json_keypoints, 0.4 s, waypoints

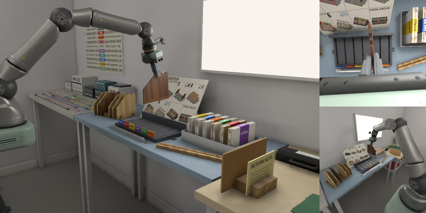R 693 -223 1105, 33 2 -94, 8 -100 0, 5. Base. Camera -130 -1314 1238, 60 78 -21, 79 -61 0
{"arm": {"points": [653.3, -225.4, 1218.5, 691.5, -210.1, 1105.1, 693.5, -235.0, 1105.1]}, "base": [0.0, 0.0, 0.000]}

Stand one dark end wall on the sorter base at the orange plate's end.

{"arm": {"points": [652.8, -304.2, 1164.4, 691.7, -291.8, 1051.1, 693.2, -311.8, 1051.2]}, "base": [0.0, 0.5, 0.000]}
